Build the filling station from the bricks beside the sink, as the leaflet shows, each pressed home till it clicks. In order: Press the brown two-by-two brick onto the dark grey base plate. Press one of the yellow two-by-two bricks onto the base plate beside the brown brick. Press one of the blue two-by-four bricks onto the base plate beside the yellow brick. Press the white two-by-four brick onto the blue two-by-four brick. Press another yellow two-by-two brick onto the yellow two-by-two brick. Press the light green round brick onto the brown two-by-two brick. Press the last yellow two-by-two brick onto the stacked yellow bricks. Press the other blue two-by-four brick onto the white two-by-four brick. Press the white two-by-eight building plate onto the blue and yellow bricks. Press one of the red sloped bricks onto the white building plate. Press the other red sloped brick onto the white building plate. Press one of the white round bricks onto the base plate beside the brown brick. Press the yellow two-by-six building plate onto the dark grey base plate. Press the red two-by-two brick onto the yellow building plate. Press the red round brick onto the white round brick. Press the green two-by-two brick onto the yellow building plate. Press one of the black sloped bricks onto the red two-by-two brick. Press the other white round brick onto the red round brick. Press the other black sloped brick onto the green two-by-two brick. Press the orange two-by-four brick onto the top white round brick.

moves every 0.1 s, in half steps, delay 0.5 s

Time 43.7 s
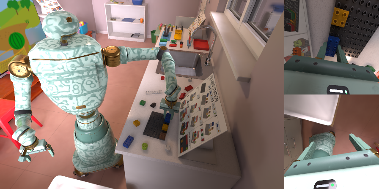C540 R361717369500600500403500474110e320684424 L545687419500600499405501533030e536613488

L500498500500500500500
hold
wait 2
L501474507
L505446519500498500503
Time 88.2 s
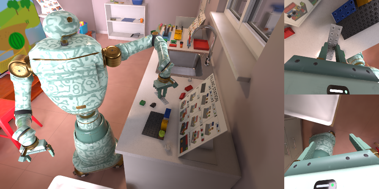C540 R361717369499600500403499474110e321684424 L535665441499600500408499460024e525599513

L512520436499542497500
L507528462499524497500
L503528488498508499500
L501516503
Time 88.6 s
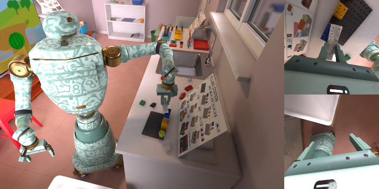C540 R361717369499600500403499474110e321684424 L538663423499600500400499507024e534606497

hold
hold
L500500500500500500540
hold
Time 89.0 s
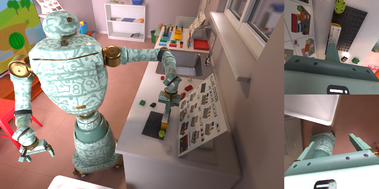C540 R361717369499600500403499474110e321684424 L540668411500600501405500532000e537612483

hold
hold
hold
L498500506500496500500
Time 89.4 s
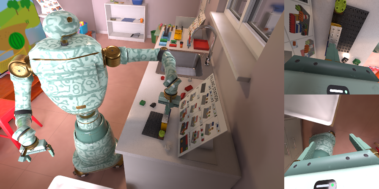C540 R361717369499600500403499474110e320684424 L540669411500600500405500532000e537612484

L495502513500490500500
L495504511
L498506506
L499508502
L500508500
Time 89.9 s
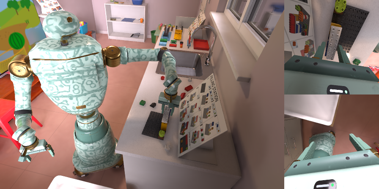C540 R361717369499600500403499474110e321684424 L540669411500600500405500532040e537612484

L500506500
L500504500
hold
hold
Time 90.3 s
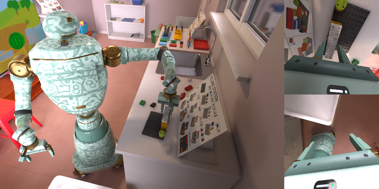C540 R361717369499600500403499474110e321684424 L540670413500600500404500528040e537612485

hold
hold
hold
L499500502
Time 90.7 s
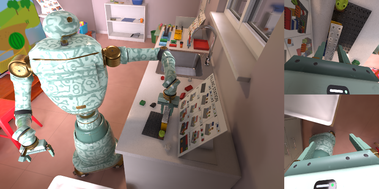C540 R361717369499600500403499474110e321684424 L540672413500600500404500528040e537612485

hold
hold
L500496500
L498494499500500500460
L498494499
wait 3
L500494500
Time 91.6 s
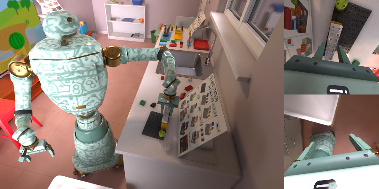C540 R361717369499600500403499474110e321684424 L540671413500600500404500528039e537612485

L501490498
L502492494501504498500
L503494493501508498500
L502496494500506500500
hold
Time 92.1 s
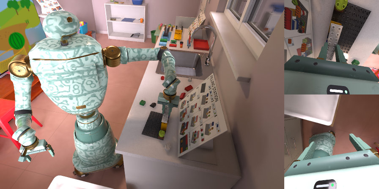C540 R361717369499600500403499474110e321684424 L540671413500600500404500528024e537612485

hold
hold
hold
L502504501
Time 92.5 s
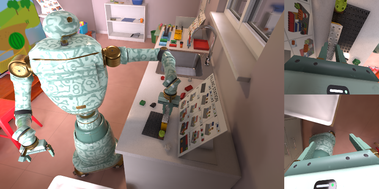C540 R361717369499600500403499474110e321684424 L540669412500600500405500532024e537612484

L501508503
L499510502
L500508500
L500510500
L499512502
L499516502
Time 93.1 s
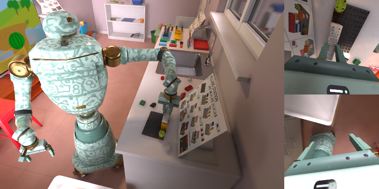C540 R361717369499600500403499474110e321684424 L541670412500600500405500532024e537612484

L499522502
L499528502
L499532502502502501500
hold
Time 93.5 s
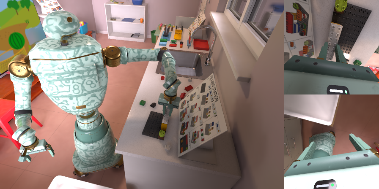C540 R361717369499600500403500474110e321684424 L541672412500600500405500532024e537613484

hold
L499514502
L499504502501502503510
L499502502
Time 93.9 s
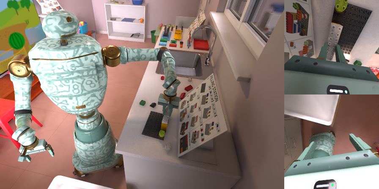C540 R361717369500600500403500474110e321684424 L541672412501600499405501532025e537613484

L499500502502500501500
hold
hold
hold
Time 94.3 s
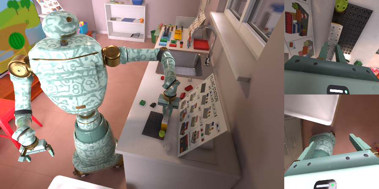C540 R361717369500600500403500474110e321684424 L541673412501600499405501532024e537613484

L501474503
L505448509500498500509
L519434534500482500500
L535436558500464500515
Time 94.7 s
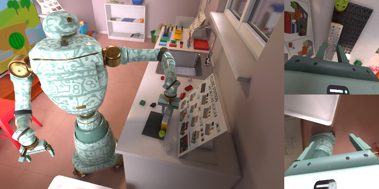C540 R361717369499600500403499474110e320684424 L540673412500600500405500532034e537613484

L547460580500452500500
L554490589500444500513
L556506590500440500500
L552512584500440500513e474480557
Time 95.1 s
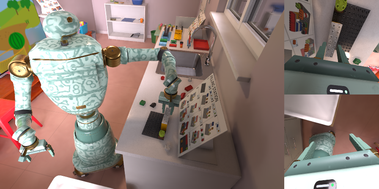C540 R361717369499600500403499474110e320684424 L541667413500600500405500531042e537612485

L552514584502440501500
L551516582500440500507
L550516583500440500500
L552516584500440500500
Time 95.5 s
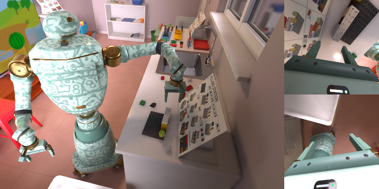C540 R361717369499600500403500474110e321684424 L551659429501600500400501498070e533604499

L552520584500442500500e483494525
L551526582500446500500e487500521
L544540572500454500500e493504512
L533550555500464500500
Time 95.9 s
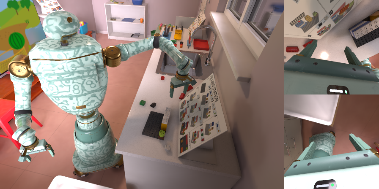C540 R361717369499600500403500474110e320684424 L563662449500600500414500448090e526599512

L519548532501478498500
L508540512501490498500
L499524502
L498510499
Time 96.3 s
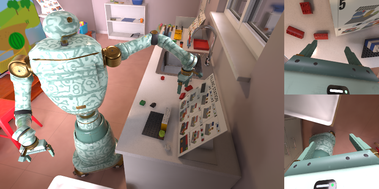C540 R361717369499600500403500474110e320684424 L574666465500600500440500420090e524598516

hold
hold
L500498500
hold
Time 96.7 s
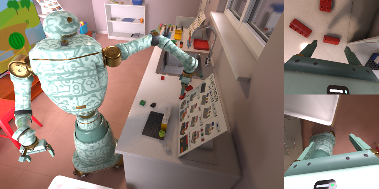C540 R361717369499600500403499474110e320684424 L579677473500600500456500410090e524600515

L500502500500500500490
L500520500
L501538503
L502540501
L500534500
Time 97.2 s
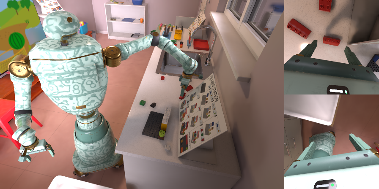C540 R361717369499600500403499474110e320684424 L578678473500600500456500410090e524600515

L498520499
hold
L500500500
hold
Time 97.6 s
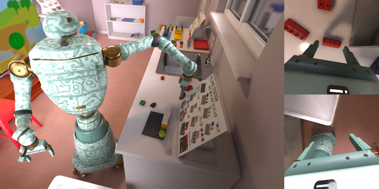C540 R361717369499600500403499474110e320684424 L579684473500600500456500410080e525601514

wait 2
L499498502500500500460
L499500502500500500460
L500500500500500500460
L500500500500500500490
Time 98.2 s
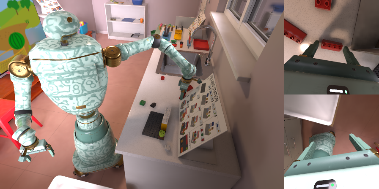C540 R361717369499600500403499474110e320684424 L579687473500600500456500410080e526602513

L498486499500500500490
L498460499500500500490e493496512
L490434487500498500500
L478416469
L464418446502496501500
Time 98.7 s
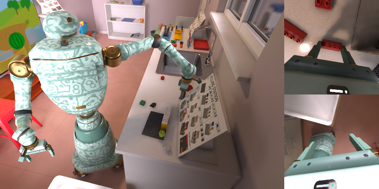C540 R361717369499600500403499474110e320684424 L579687473500600500456500410062e526602513

L450438423501494503500
L441460408499494502500
L435476400499494502500e519504469
L434484399499492502500e525514461
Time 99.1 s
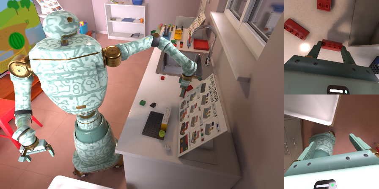C540 R361717369499600500403499474110e321684424 L578679472500600500457500410062e525600515

L434486399500492500500e529518451
L437488402500494500500e529522445
L438490405499494502500e530532439
L442498415e526540442
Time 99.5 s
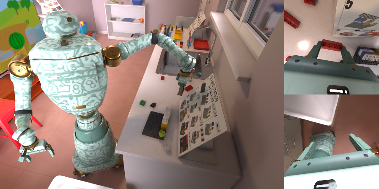C540 R361717369499600500403499474110e321684424 L568665457501600500460500408062e525596513

L453512431498496499500
L470522453
L487528479
L497522497
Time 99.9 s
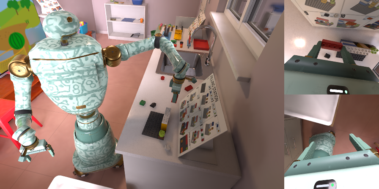C540 R361717369499600500403499474110e320684424 L552662432500600501466501406062e532601499

L499510502
hold
hold
hold
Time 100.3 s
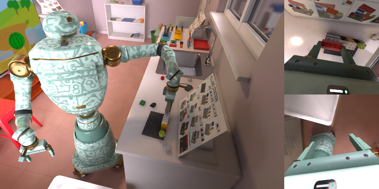C540 R361717369499600500403499474110e321684424 L544664420500600500468501405062e535607491

hold
hold
hold
L502502501
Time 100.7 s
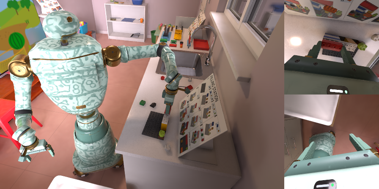C540 R361717369499600500403499474110e321684424 L543668419500600500468500405062e535608491

L502506501
L501508503
L499508502
L500512500
L500516500
L499524502
L499530502
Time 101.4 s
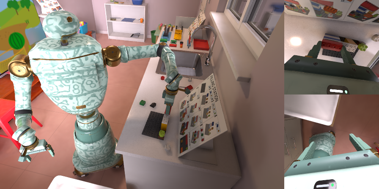C540 R361717369499600500403499474110e321684424 L544669419500600500468500405062e535608491

L499530502
hold
L500522500501500503500
hold
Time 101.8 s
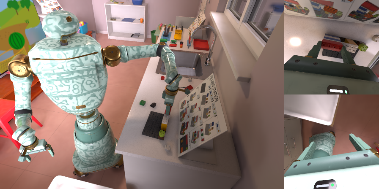C540 R361717369500600500403500474110e321684424 L544669419501600499468500405062e535608491

L500520500
L500508500
L500496500
L498494499
hold
L497500501
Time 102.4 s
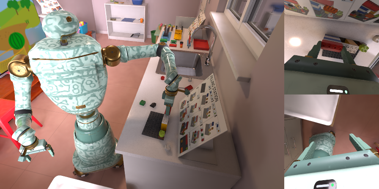C540 R361717369500600500403500474110e321684424 L544670419501600499468500405062e535608491

L499506502
L500512500
L500512500
L500512500
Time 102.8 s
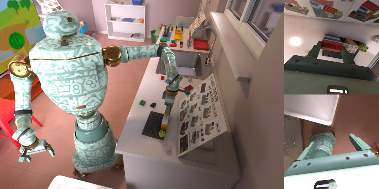C540 R361717369499600500403499474110e321684424 L544670419500600500468500405062e535608491

hold
hold
L500506500
L500502500502500501511
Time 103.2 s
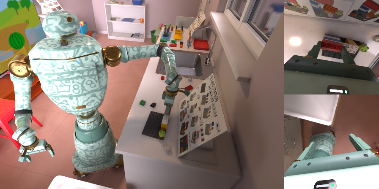C540 R361717369499600500403500474110e321684424 L543670419500600500468500405062e535608491

L500500500
hold
L499498502
L499496502
L500482500
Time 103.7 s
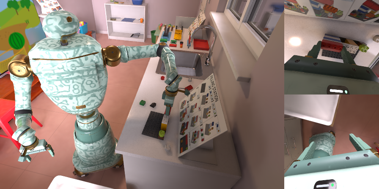C540 R361717369499600500403500474110e321684424 L543670419500600500468500405063e535608491

L502466501
L507468499
L510476496
L508488497
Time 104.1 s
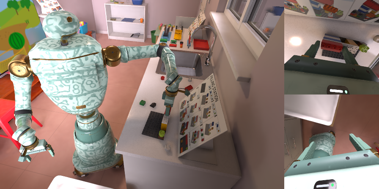C540 R361717369499600500403499474110e321684424 L543671419500600500468500405073e536608490

hold
hold
L500500500500500500460
L500500500500500500460
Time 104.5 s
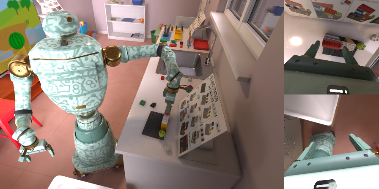C540 R361717369499600500403499474110e321684424 L545665419500600500468500405073e535608491

L500500500500500500460
L499500502500500500480
hold
hold
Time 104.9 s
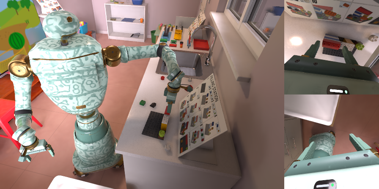C540 R361717369499600500403500474110e321684424 L545664419500600500468500405071e536608490

L500500500
L500504500
L500510500
L500512500
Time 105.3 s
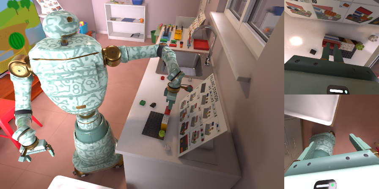C540 R361717369499600500403499474110e321684424 L545664419500600500468500405013e536608490

L500512500
L500514500
L499518502
L499524502
L497528501
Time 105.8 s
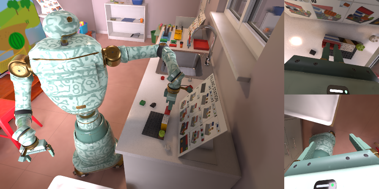C540 R361717369499600500403499474110e321684424 L545665419500600500468500405013e536608490

hold
hold
hold
L501486503
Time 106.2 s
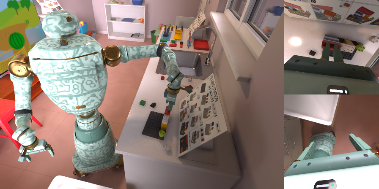C540 R361717369500600500403500474110e321684424 L546667419500600500468500405013e536608490

L506448511500498500506
L524422536498490499500
L538426565500480500509
L553458587500474500500e475460561
L563492598500470500510e469464565
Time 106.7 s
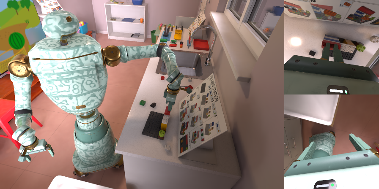C540 R361717369500600500403500474110e321684424 L545667419501600500468500405013e536608490

L566510601500466500500e468472561
L566514603502464501510e470478551
L565516605502462501500e474484541
L566516603500462500510
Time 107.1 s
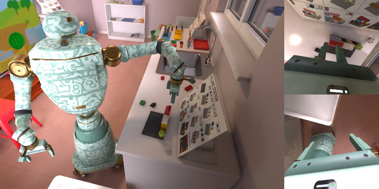C540 R361717369499600500403500474110e321684424 L550654426501600500476500403027e533602497

L565516600500462500500
L565516600500462500500
L565516600501462498500e496508509
L563520600503464499500e501516503
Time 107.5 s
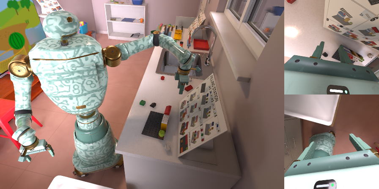C540 R361717369499600500403500474110e321684424 L564654448500600500501500400047e527596510

L559530592502468501500
L551540580501472498500
L538556559501478498500
L527564539501484498500
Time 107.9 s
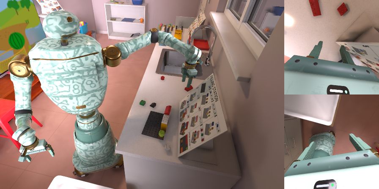C540 R361717369499600500403500474110e321684424 L579658471499600499530500405057e523594515

L514560519503490499500
L505546504503494499500
L501528498
hold
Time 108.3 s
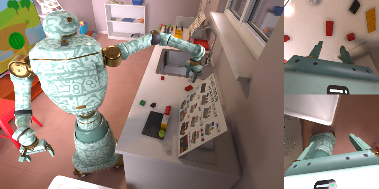C540 R361717369499600500403500474110e320684424 L592664491499600500553500415057e524598514

L499502497
hold
hold
hold
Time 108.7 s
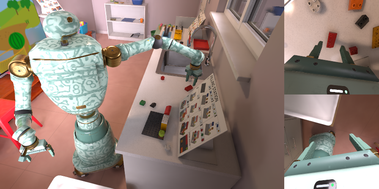C540 R361717369499600500403500474110e321684424 L596677497500600500560500420057e527603511

L499514502500500500490
L499530502
L499536502
L499536502
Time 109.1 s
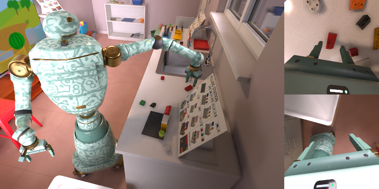C540 R361717369499600500403499474110e321684424 L596678496500600501561500420057e527603511

L500530500
L500522500
L500512500
L498504499
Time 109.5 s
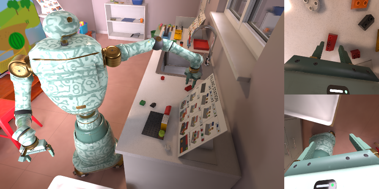C540 R361717369499600500403499474110e321684424 L595682497500600501561501420047e528605510

hold
hold
L500500500
hold
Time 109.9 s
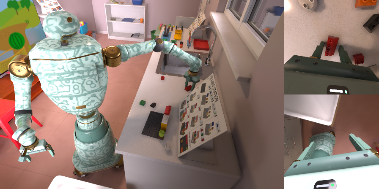C540 R361717369499600500403499474110e321684424 L596689497500600501561501420047e529607508

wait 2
L499500502500500500460
L499500502500500500460
L500498500498500499463
hold
L500486500
L500462500
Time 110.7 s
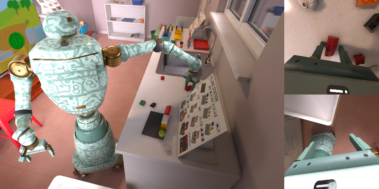C540 R361717369499600500403499474110e321684424 L595689497500600501561500420047e529607508

L498432499500508500500
L493406495500526500500e485476526
L485398479502542501500e480476527
L473404456499552502500
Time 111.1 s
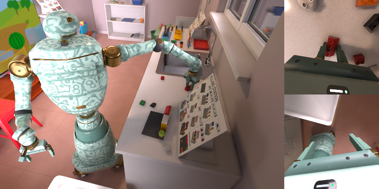C540 R361717369499600500403499474110e321684424 L595689497500600500561500420031e529607508

L460424436499558502500
L450452421500562500500
L446476415499562502500
L446488415499562502500
